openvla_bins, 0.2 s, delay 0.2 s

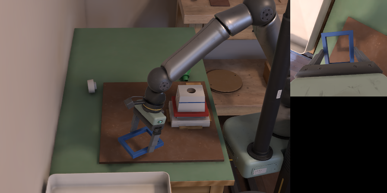R -10 139 1441, -25 85 47, -54 -52 66, 96. Base. Camera 1904, 2 -79 -61

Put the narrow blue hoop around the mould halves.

151 97 137 128 142 138 200 128 128 128
